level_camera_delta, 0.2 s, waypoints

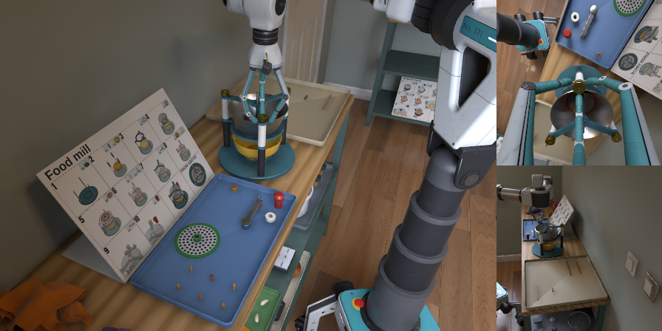R 42 501 871, 0 100 0, -88 0 47, 34, tips 0 -23 199, 20 12 200, -20 11 199. Base. Camera 717, 0 61 79, 100 -1 0

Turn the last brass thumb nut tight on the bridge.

R500499500500417500499t500501500i498499500m501499500 B500500500
